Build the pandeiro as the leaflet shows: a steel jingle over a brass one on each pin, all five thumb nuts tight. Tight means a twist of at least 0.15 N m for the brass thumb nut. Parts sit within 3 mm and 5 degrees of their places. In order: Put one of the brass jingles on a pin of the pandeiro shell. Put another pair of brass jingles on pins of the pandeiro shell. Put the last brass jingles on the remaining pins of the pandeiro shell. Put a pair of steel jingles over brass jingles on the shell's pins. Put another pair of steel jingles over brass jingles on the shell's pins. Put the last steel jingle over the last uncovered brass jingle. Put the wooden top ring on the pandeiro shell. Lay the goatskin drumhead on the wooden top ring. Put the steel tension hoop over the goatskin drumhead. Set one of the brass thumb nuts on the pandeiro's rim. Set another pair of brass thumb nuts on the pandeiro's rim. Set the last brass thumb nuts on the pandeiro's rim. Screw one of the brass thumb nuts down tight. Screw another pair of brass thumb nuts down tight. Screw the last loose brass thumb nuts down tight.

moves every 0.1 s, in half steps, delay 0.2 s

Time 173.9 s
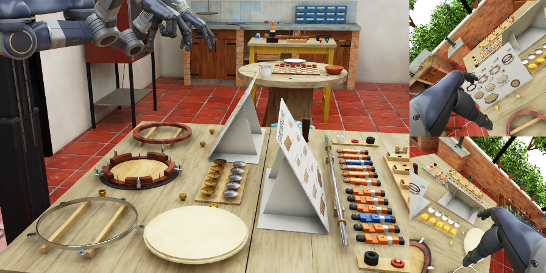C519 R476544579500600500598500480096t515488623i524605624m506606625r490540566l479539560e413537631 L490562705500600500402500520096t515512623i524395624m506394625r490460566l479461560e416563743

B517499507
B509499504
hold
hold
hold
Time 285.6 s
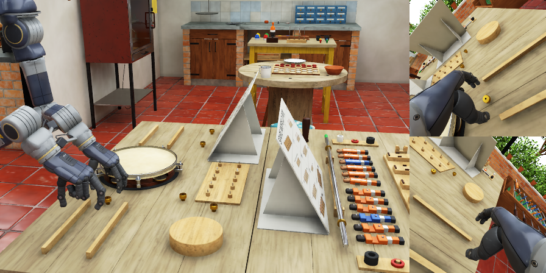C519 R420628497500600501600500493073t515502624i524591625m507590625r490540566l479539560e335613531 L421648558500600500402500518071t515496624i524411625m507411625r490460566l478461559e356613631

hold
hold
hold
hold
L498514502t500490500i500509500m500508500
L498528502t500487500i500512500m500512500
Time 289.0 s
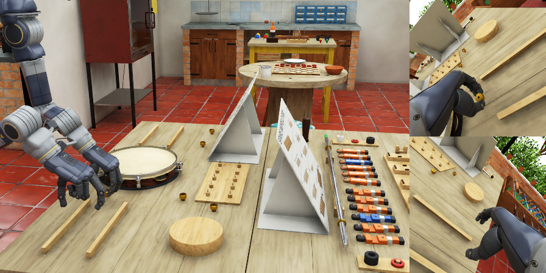C519 R420628497500600500600500493073t515502624i524591625m507590625r490540566l479539560e335613531 L420648560500600500403500522015t515470624i524441626m506439626r490460559l479460554e353613632

L488454523500532500500
L484456533500536500500t500492498r499499499
L481464542500536500500
L478476547500536500500
L478486547500536500500t500492498r500499499
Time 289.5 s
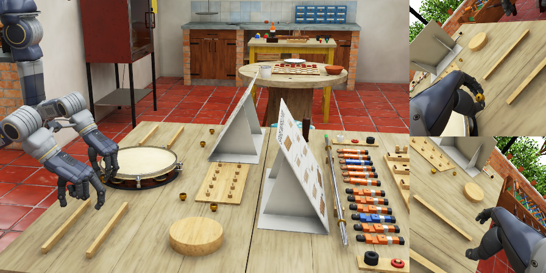C519 R420628498500600500600500493073t515502624i524591625m507590625r490540566l479539560e335613531 L417638567500600500413500550015t515470624i524441625m506439626r490458558l478459553e343614633

L478492549500536500500i499503499l500499499
L477496553500538500500m500506497
L476498555500538500500t500491498r500499499
L474500556502536500500
L475500551502536500500l500500499
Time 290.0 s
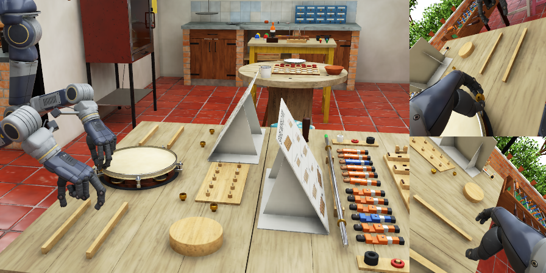C519 R420628498500600500600500493073t515502624i524591625m507590625r490540566l479539560e335613531 L411636581500600499435501576015t515470624i524441625m506439626r490457557l478458552e330612631

L476502549500536500500t500490497
L477504551500528500500r500500499
L475506553500518500500
L476510549m499507497
L481512540e480494479
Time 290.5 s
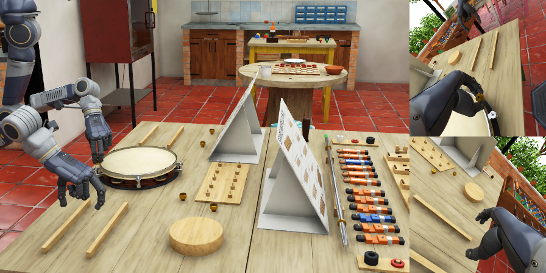C519 R420628498500600500600500493073t515502624i524591625m507590625r490540566l479539560e335613531 L404637596500600499458501591015t515469624i524441625m507439626r490457556l478458551e325611627

L488508525502500502500
hold
hold
hold
hold
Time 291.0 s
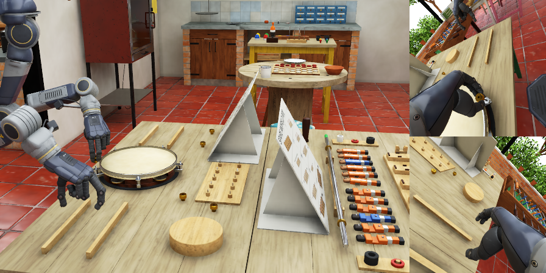C519 R420628498500600500600500493073t515502624i524591625m507590625r490540566l479539560e335613531 L402639600500600500459500591015t515469624i524441625m506439625r490457556l478458551e322610624

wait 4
L498504500502500498500
L498510502504500497500
L496512501504500497500
L496510501
L498510500500500498500
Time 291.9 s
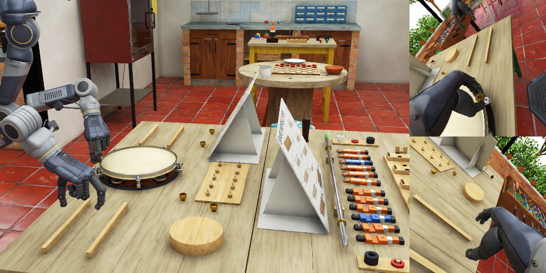C519 R420628498500600500600500493073t515502624i524591625m507590625r490540566l479539560e335613531 L402640600501600502458499591015t515469624i524441625m506439625r490457556l478458551e321610624

L500510502
L498512500
L498512500
hold
hold
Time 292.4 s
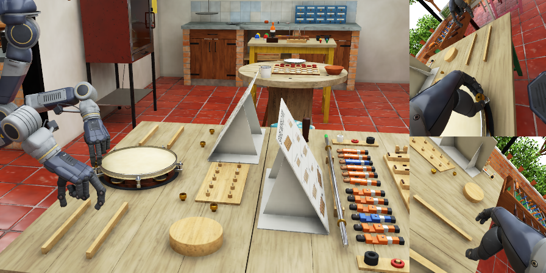C519 R420628498500600500600500493073t515502624i524591625m507590625r490540566l479539560e335613531 L402643600502600502458499591015t515469624i524441625m506439625r490457556l478458551e320609624

R514502501500508500500t500504500i500496500m500496500 Lt499493498m500504498
R535504500500516500500t500512500i500488500m500488500 Lt500498500i500501500m500502500
R553506500500522500500m500488500 Lt500501500i500499500m500499500
R563508501498526500500t500511500i500488500m500488500 L500498502t500502500i500498500m500498500
R571510499498530498500t500510500i500489500m500489500 L503482504t500503500i500496500m500497500
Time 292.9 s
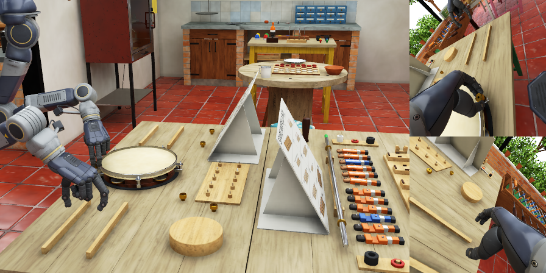C519 R426629497500600501598500482055t515511625i524581626m506581625r490540566l479539560e340612532 L402644600502600502458499591016t515471624i524440625m506438626r490457556l478458551e320609624

R577510498500534498500t500510500i500495500m500495500 L509466506500502500500t500504500i500495500m500496500
R579510500500534500500t500499500i500498500 L530464519500508500500t500505500i500491500m500493500r500502504l501502504
R579510500500534500500t500499500i500498500m500498500r500500499l500500499 L554472531500516500500t500503500i500493500r500501504l500501503
R579510500498534498500t500502500r499500500l501500500 L573484542500524502500r500502507l501502506
R577510500498534498500t500503500i500499500m500499500 L579494544498528502500i500499500
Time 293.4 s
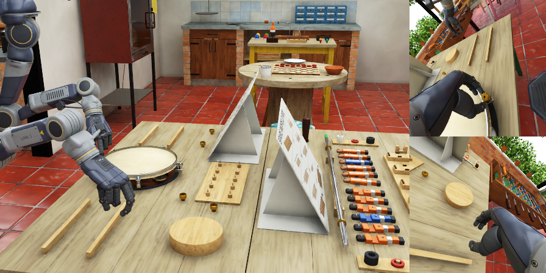C519 R445632497499600501590501457038t515520625i524573626m506573625r490540566l479539560e357607536 L407637603502600502462499593028t515476624i524432625m506432625r490458558l478459552e331613627

R571510499498532498500t500503500i500499500r500500499l500500499 L582496546498528500500r500500504l500500503
R560508497500528498500t500502500i500498500m500499500r501500500l499500500 L580496546500526500500r500500502l500500502
R546504498500522498500t500502500i500499500m500499500l500500501 L580496546500526500500r500500502
R532502498500516498500r500500501l500500501 L582498546498526500500
R516500499 L584498546498526500500r500500502l501500501
